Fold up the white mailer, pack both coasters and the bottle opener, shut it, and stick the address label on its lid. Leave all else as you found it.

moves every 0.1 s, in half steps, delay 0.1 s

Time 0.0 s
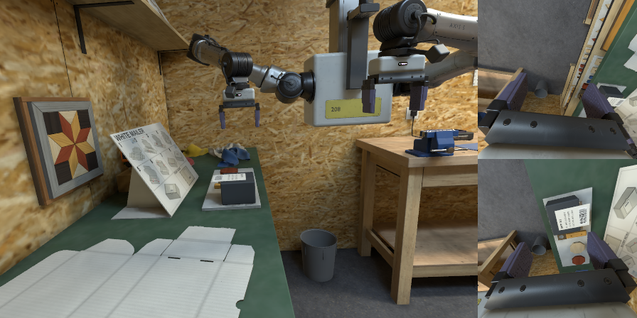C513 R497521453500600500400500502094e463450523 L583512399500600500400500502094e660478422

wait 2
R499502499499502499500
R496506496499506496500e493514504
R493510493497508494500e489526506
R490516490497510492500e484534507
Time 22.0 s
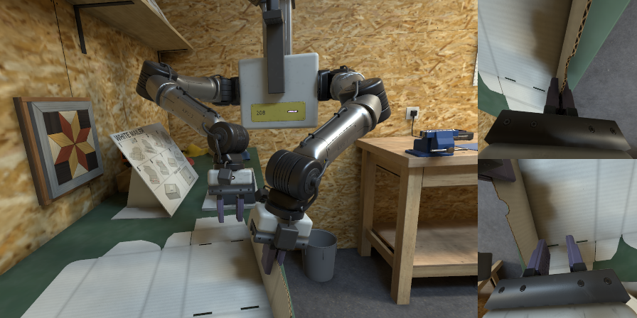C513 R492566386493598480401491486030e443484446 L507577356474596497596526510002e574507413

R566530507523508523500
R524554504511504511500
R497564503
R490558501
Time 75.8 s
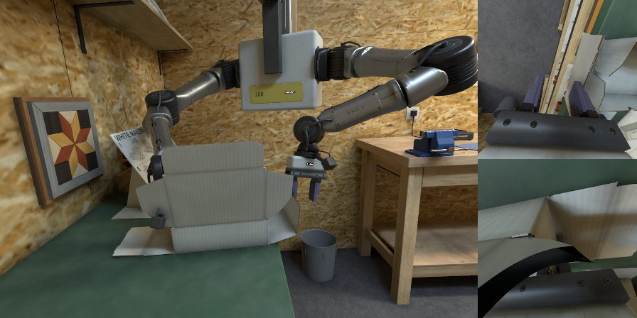C513 R454583404499599515400500492002e435504469 L537568414487597482401486492050e615489404

L487498487507498479500
L469482489503500486500
L458468492497500494500
L449468494
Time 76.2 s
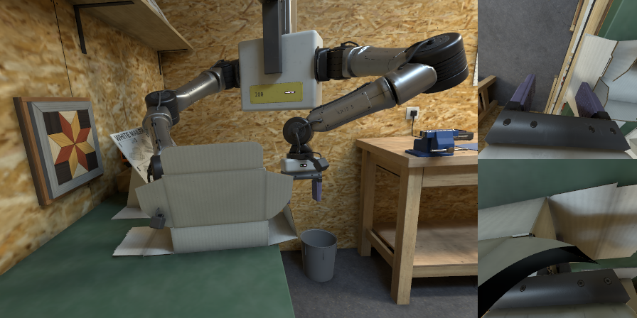C513 R454583404499599515400500492003e434504469 L534567412501599485400500492070e606487402

L442476496
L436484496e441490494
L436492496
L438496494503500500500
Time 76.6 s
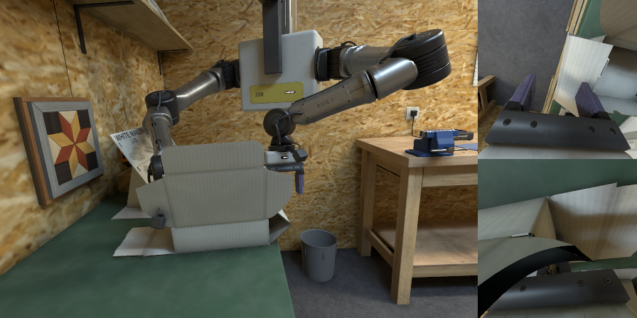C513 R454583404499599515400501492002e434504469 L522562411501599484400500492070e595485401

L441504497504500501500
R503506503 L446520497506500500500
L456536496508498500500
L479546496517498503500
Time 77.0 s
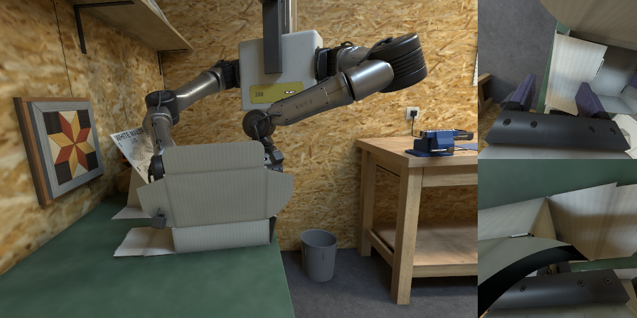C513 R454583404499599515400501491002e434504469 L509563410501599487400500492070e583487401

L501550496521500504500
L514550497516500501500e507526504
L516546499
L513542501
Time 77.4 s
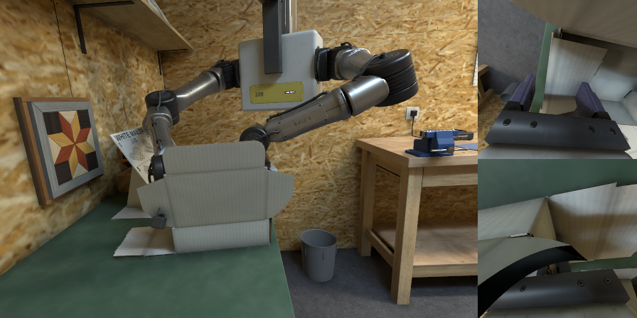C513 R454583404499599515400500491002e434504469 L507572409500600499400500492070e582494403

L511542503
L510540504
L507536501
L504524501
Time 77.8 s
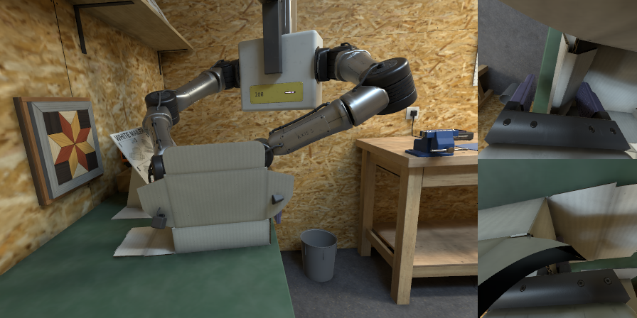C513 R454583404499599515400500491002e434504469 L508581409500600499400500491070e582498404

hold
hold
L504504501501500499460
L504504501501500499460
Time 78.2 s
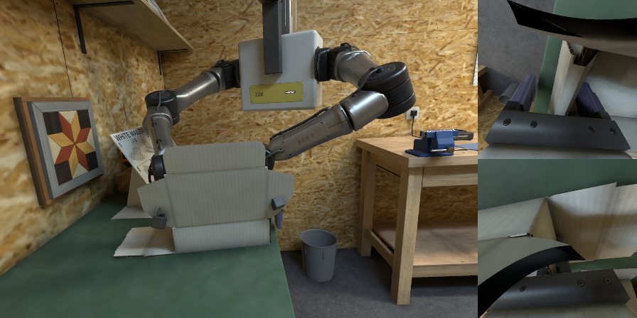C513 R454583404499599515400500491002e434504469 L509583409500600500400499491070e582500404

L504504501500500500460
hold
hold
L504502501500500497460
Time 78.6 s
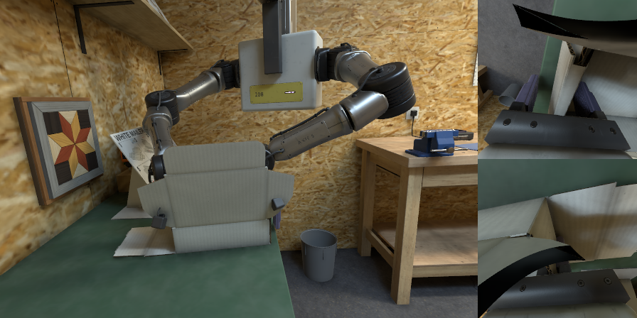C513 R454583404499599515400500491002e434504469 L509583409499600500400499491061e582500404

L504502501500500497460
L504504501500500500460
L504504501500500500466
hold
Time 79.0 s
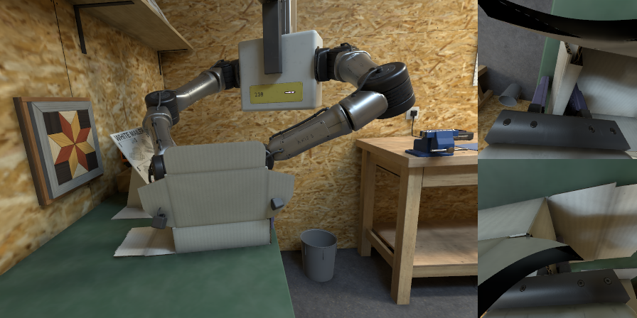C513 R454583404499599515400500491002e434504469 L508583409499600500400499492030e582500404

hold
hold
hold
hold
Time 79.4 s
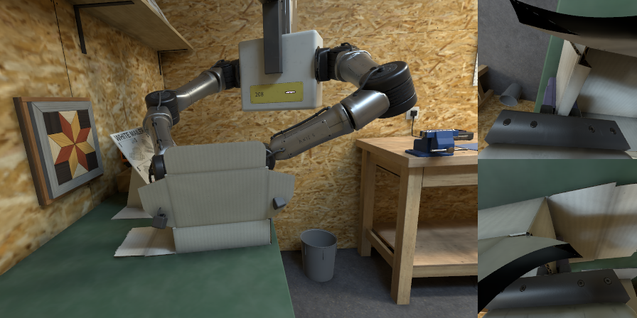C513 R455583404499599515400500491003e434504469 L509583409500600500400500491008e582500404

L496506501
hold
L493506501
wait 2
R501506501500500497509 L493514501499500501509
R501502501 L493522501
R501500501500500500500 L493530501
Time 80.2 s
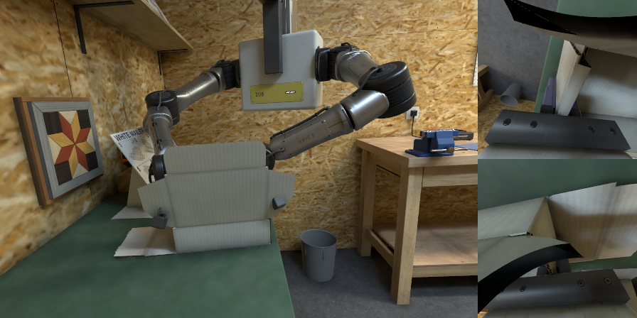C513 R455583404499599515400500491002e434504469 L509583409501600500400501491008e582500404

R500498500 L493536501
L494538503
L496532501500500500509
R500498500
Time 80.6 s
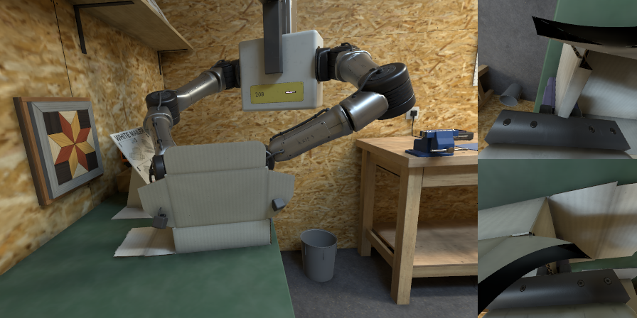C513 R455583404499599515400500491003e434504469 L509584409501600500400501491010e581501404

hold
hold
hold
L497530503500502500500
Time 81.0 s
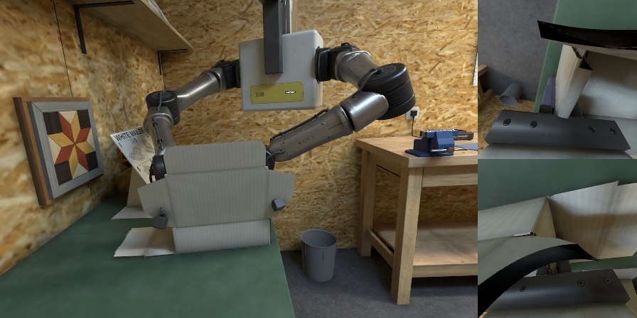C513 R455583404499599515400500491003e434504469 L509584409500600500400500491010e581501404

hold
hold
hold
hold
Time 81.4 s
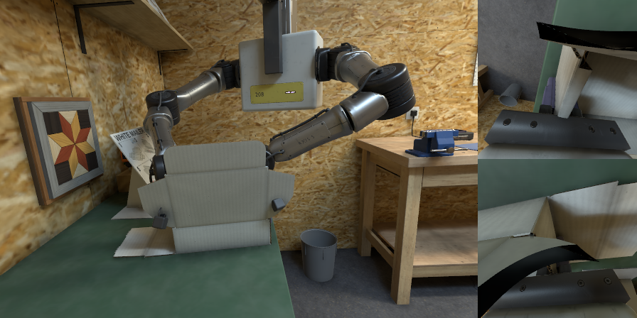C513 R455583404499599515400500491003e435504469 L509584409500600500400500491010e581501404

hold
hold
hold
hold
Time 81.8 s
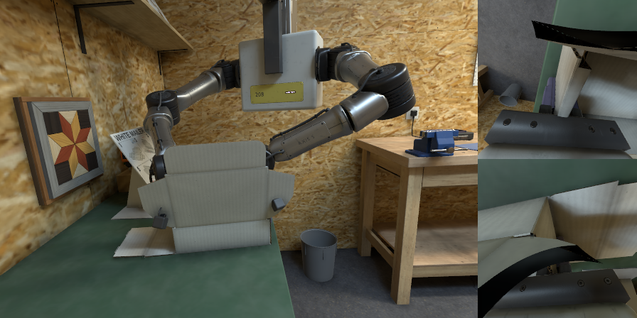C513 R455583404499599515400500491003e435504469 L509584409500600500400500491011e581501404

L497532503
hold
hold
hold
hold
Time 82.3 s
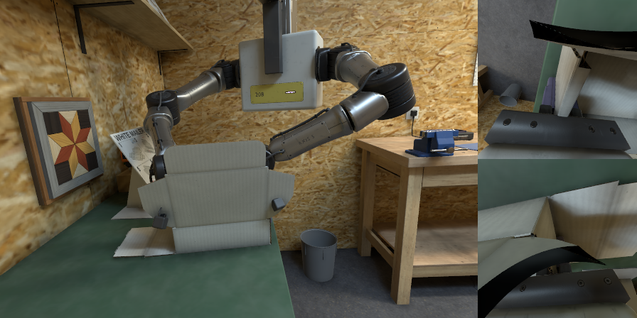C513 R455583404499599515400500491003e435504469 L509584409500600500400500491010e582501404

hold
hold
hold
hold
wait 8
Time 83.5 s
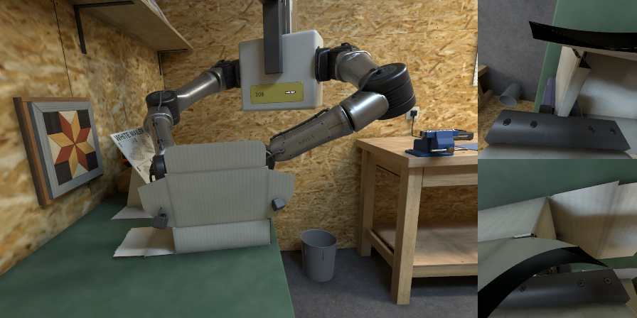C513 R455583404499599515400500491003e435504469 L509584409500600500400500491010e582501404

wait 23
L497524503
L500518503500500500500
L500512503
L501506501
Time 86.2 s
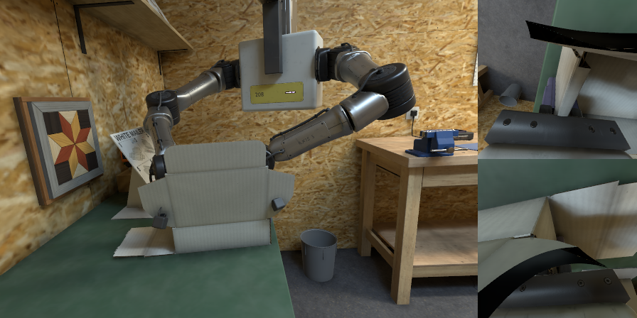C513 R455583403499599515400500491003e435504469 L509584409500600500400500491010e582501404

L501504501
hold
hold
Re500486494
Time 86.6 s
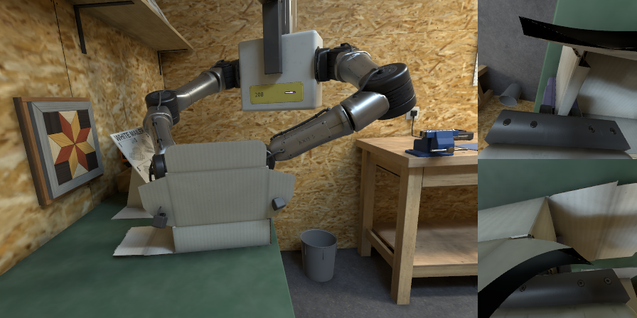C513 R455582404498599514400500491003e435504469 L509583409500600500400500491010e582501404

Re503470486 Le494496500
Re506464486
Re510464482
Re513464482
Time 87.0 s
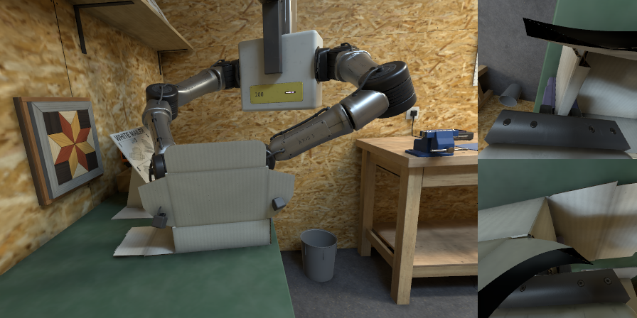C513 R455583404499599514400500491003e435499467 L509583409500600500400500491010e582500404

Re514464483
Re516466484
R501500501e518470482
Re518472484
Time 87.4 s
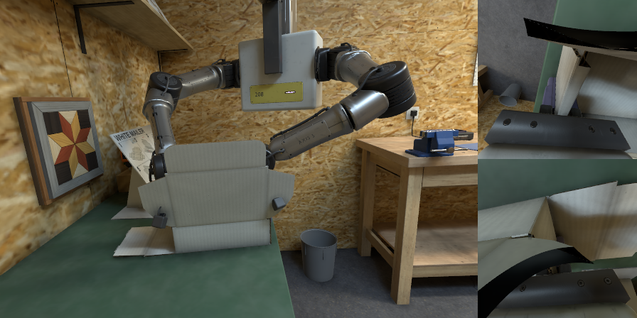C513 R455583404499599514400500491003e438491463 L509583409500600500400500491010e582500404

hold
hold
hold
R501502501 L500508500
Re504500499 Le494500503
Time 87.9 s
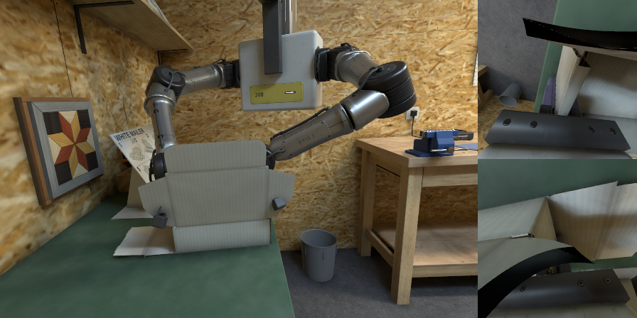C513 R455583404498599514400500491003e441487461 L509583409500600500400500491010e582500404

Re507498499 Le494496506
Re510498499 Le493494507
Re510498501 Le493494507
R500500500e508498500 L501506501e493494507
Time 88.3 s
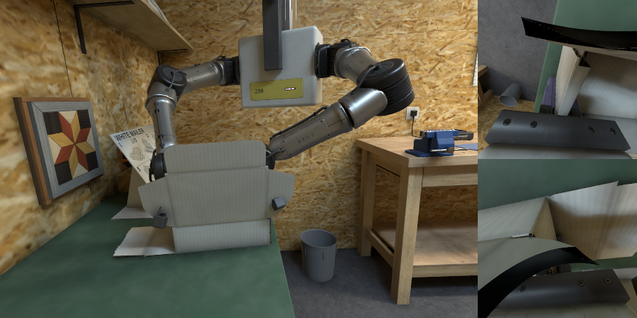C513 R455583404499599514400500491003e442487460 L509583409500600500400500491010e581498405

hold
hold
hold
R501498501
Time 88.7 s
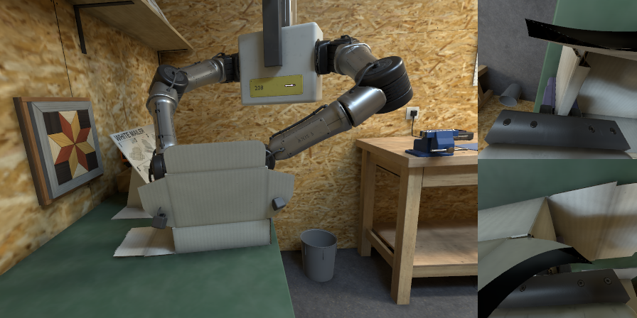C513 R454583404499599514400500491003e443487460 L509583409500600500400500491010e580497405

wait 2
R500500503 L499506501
R499500504 L497506503 B500500502
R494500506501502499500 L493506504 B500500504
R492500508 L490506504500502500500 B500500505
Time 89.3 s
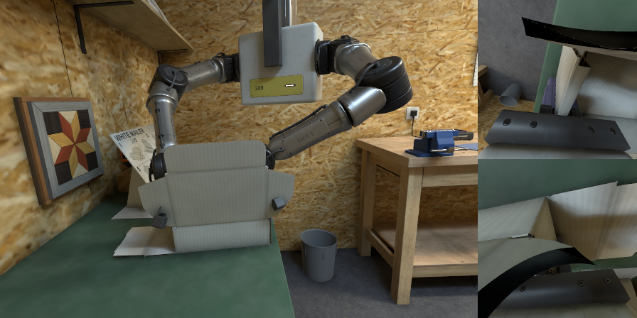C513 R455583404499599514400500491003e443486460 L509583409500600500400500491010e580497405

R489500511501502499500 L489506506 B500500506
R484500513500504500500 L486506506500504500500 B500500508
R483500514500504500500 L483506506500504500500 B500500510
R482500516501504499500 L480506508500504500500 B500500512
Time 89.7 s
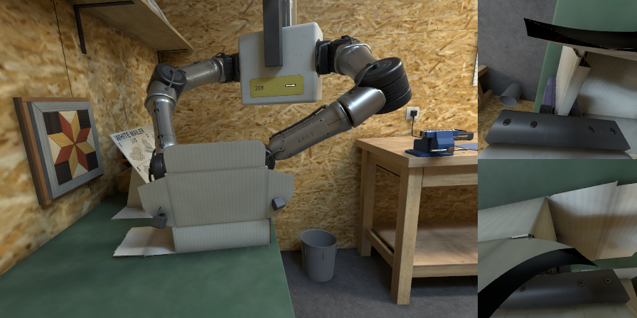C513 R454583404499599514400500491003e442486460 L509583409500600500400500491010e580497407

R479500518501504499500 L477506508500504500500 B500500513
R475498520501506499500 L476506510500506500500 B500500515
R473500521500506500500 L473506510500506500500 B500500516
R472500523500506500500e476488510 L472506511500506500500 B500500517
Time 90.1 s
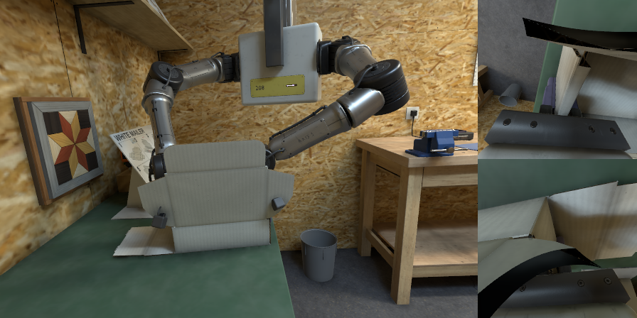C513 R454583404499599514400500491003e440484458 L509583409500600500400500491010e581498409

R470500524500508497500e473486513 L470506510500508500500 B500500518
R467500527501508499500 L469506511500508500500 B500500520
R466500528501508499500 L466506511501508499500 B500500521
R466500528501508499500 L465506513501508499509 B500500521
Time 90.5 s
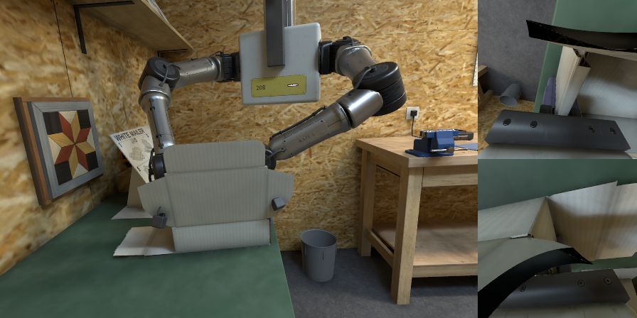C513 R454583404499599514400500492003e438482455 L509583409500600500400500492010e582499412

R463500528501508499500 L465506513500508500500 B500500522
R462498530500508500500 L462506513500508500500e460502508 B500499523
R462498530500510500500 L462506513500508500500 B500499524
R460500531501510499500 L460506514500508500500 B501500524
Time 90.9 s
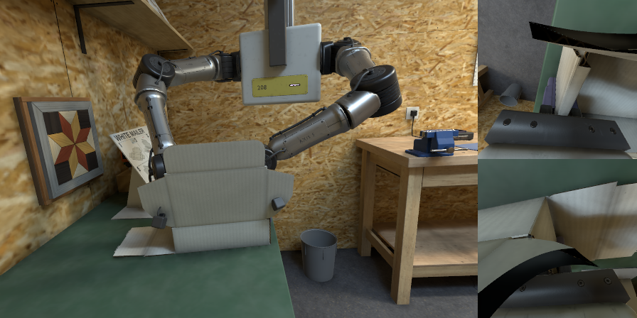C513 R454583404499599514400500491003e435479452 L509583409500600500400500492010e581500416

R459500533501510499500e465488521 L460506514500510500500 B501500524
R460498531501510499500e469486517 L459506513500510500500 B500500525
R459498533501510499500 L459506513500510500500 B499500525
R460500531501508499500 L459506513500510500500 B500500525
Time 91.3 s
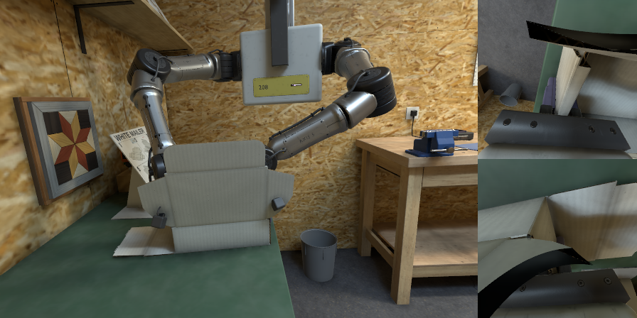C513 R454583404499599514400500492003e433477448 L509583408500600500400500491009e581501421

R462500533501508499500 L460506514500508500500 B500500524
R460500531500510500500 L460506514500508500500 B500500524
R462500533500510500500 L462506516500510500500 B500500524
R462500530500508497500e467490521 L462506513499508499500 B500500524
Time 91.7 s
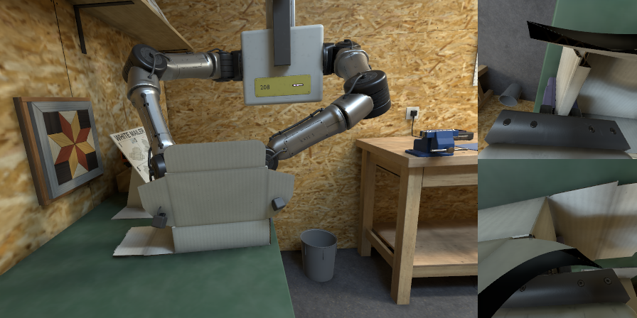C513 R454582404498599514400500491003e432474444 L509583408500600500400500491009e581502426

R462500530501508499500e472486520 L463506514499508499500 B500500523
R463500528501508499500 L465506513500508500500 B500500522
R466500528501508499500 L466506511500508500500 B500500521
R467500527501508499500 L467506513500508500500 B500500520
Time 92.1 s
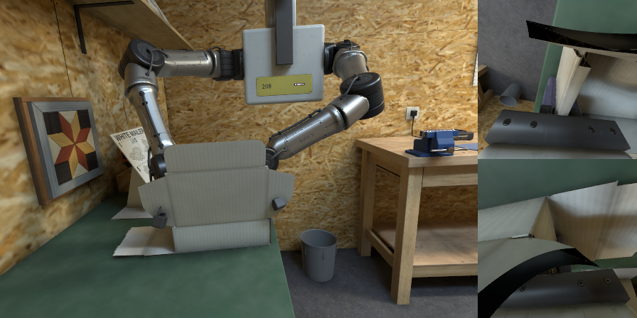C513 R454583404499599514400500491003e431472441 L509583408500600500400500491009e580503431

R469500525500508500500 L469506511500508500500 B500500520
R470500524500506500500 L472506511500506500500 B500499519
R473500521501506499500 L473506510500506497500e466502508 B500499517
R476500521501506499500 L475506508500506497500e467498507 B500500516
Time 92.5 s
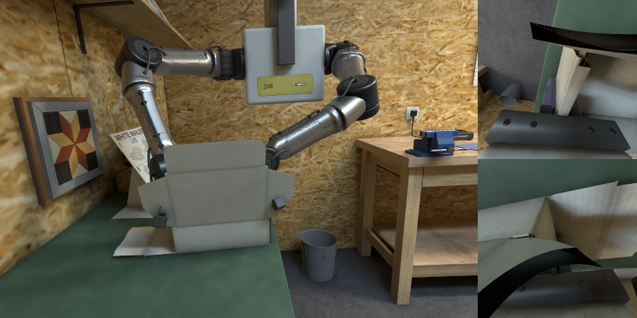C513 R455583404498599514400500491003e430471438 L509583408499600500400499491009e579504435

R477500520501506499500 L477506508500506500500 B500500514
R480500517501506499500 L480506508 B500500513
R482500516 L482506507500504500500 B500500511
R484498513500504500500 L484506507500504500500 B500500510
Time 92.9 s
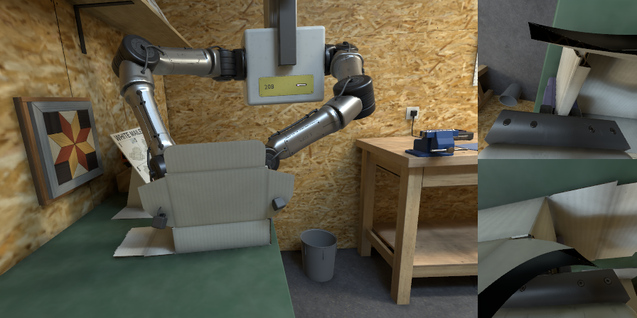C513 R455583403499599514400500491003e429470437 L509583408500600500400500491009e578503438

R489498511 L487506504 B500500509
R492500508 L490506504500502500500 B500500507
R493500507500502497500 L493506504 B500500505
B500500503
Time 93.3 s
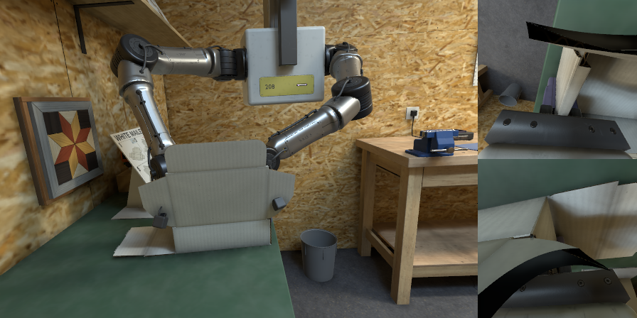C513 R455583403498599514400500491003e429470436 L509583408500600500400500491009e577504440

R499500504 L499506501
hold
R501500501 L501506501500500500500
hold
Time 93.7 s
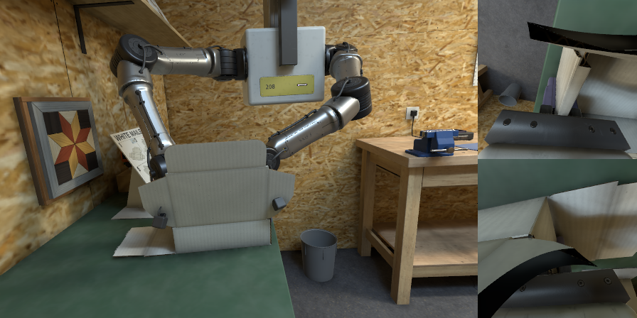C513 R455583403499599514400500491003e428470436 L509583408500600500400500491009e577504440

hold
R501500501500500500517 L501500501500500500490
hold
hold
R500500500
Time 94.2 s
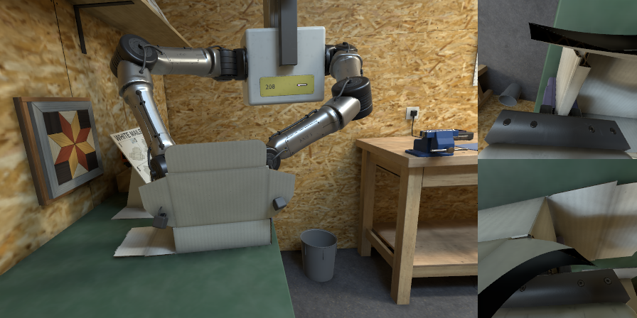C513 R455583404498599514400500491003e428470436 L510583409500600500400500491009e578504440

hold
hold
hold
hold
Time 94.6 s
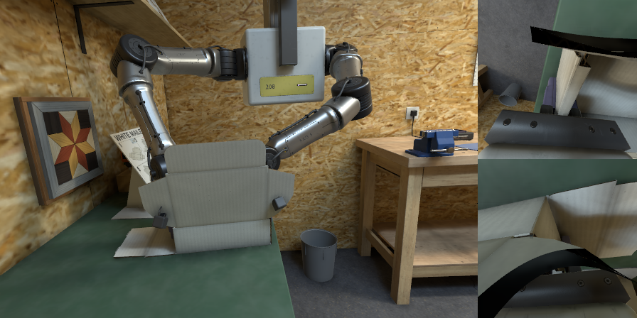C513 R455583404499599514400500491020e428470436 L510583409500600500400500491009e577504440

hold
hold
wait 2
R500494500
R497474500e482490513
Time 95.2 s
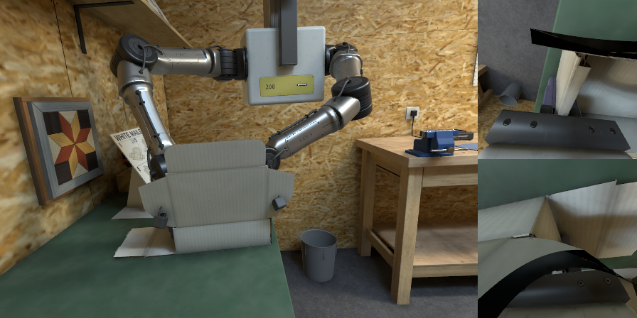C513 R455583404499599514400500491020e428470436 L509583409500600500400500491009e577504440

R497448500e465480527
R494424500e448478544
R487416496499498496500e436488558 L499502501500498500500
R467438490490496484500e428508572 L499502504500492500500
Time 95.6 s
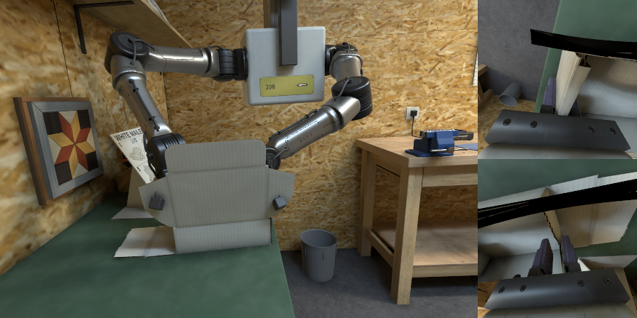C513 R454570403499599514400500491020e421467441 L510583409500600500400500491009e577504440

R449462483483492472500e429528585 L503500508500486500500
R434468473480486460500e434536589 L504500513500482500500
R422466462479484456500 L504500513500480500500
R418474452480486458500 L501500510500478500500
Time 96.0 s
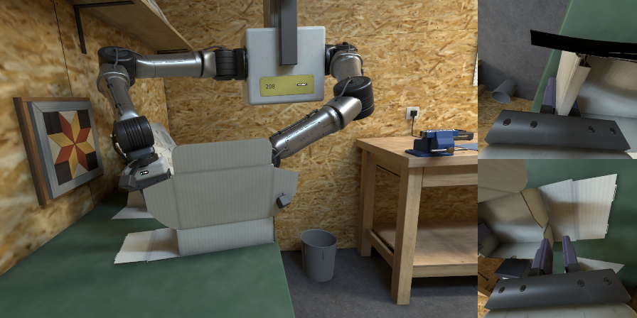C513 R443560399521598503404521482020e406471458 L510583411500600500402500480009e579504440

R421490446484486465500 L501502510500480500500
R426514441490484476500 L501500510500482500500
R434532436494484489500 L503500508500484500500
R445538442499488496500 L500500506500486500500
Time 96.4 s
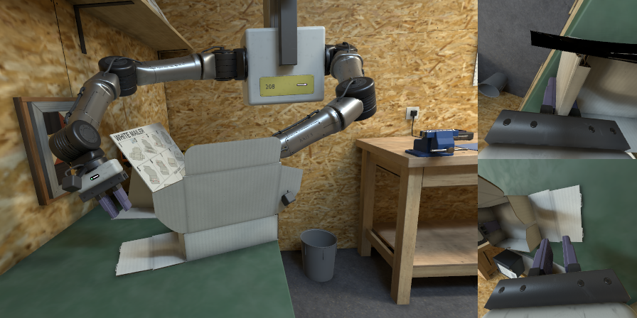C513 R426560387543590498414540469020e405477461 L510583413500600500406500466009e580504440

R460534455500490500500 L500500503500490500500
R480522477499494501500
hold
R500502500 L500502503
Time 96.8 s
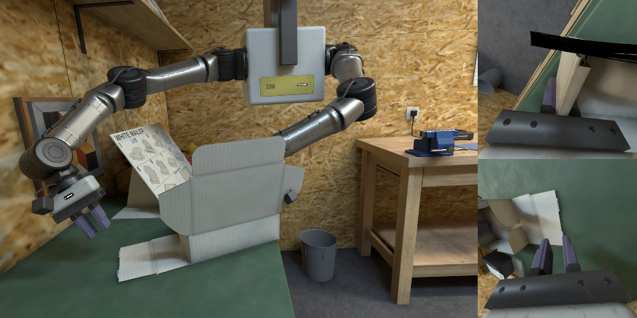C513 R418566379544590500416541464020e416486450 L510583413500600500408500461009e581505440

hold
R501504499 L500502500499500501500
R501518501 L500502500494500508500
R501530501 L501502501492500514500
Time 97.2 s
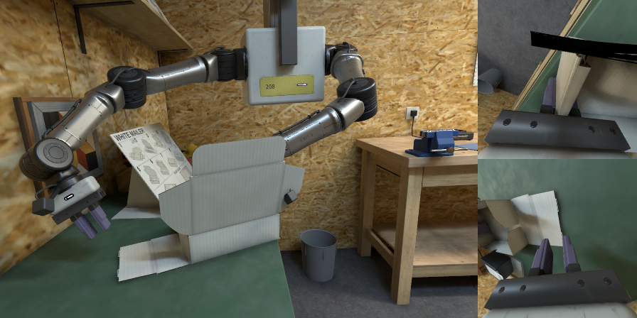C513 R418566379544590499416541464020e416486450 L510583413499600499408499461009e581505440

R503536500 L503502500490500516500
R501538499 L501502501492500514500
R500538500
R501536501 L500504500
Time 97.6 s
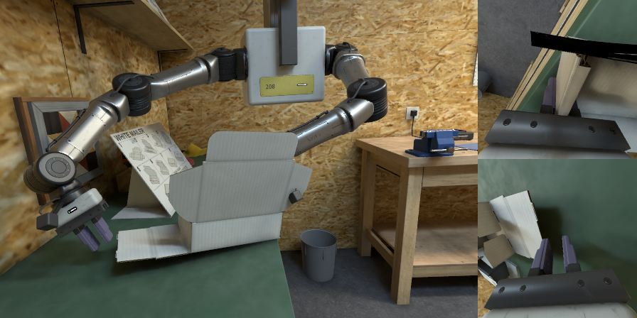C513 R419574379544590500416541464020e419492448 L510583414488599494409487460009e587506439

R501534501 L500504500497502500500
R506530503
R520508508
R533484513 L500504500499500496500
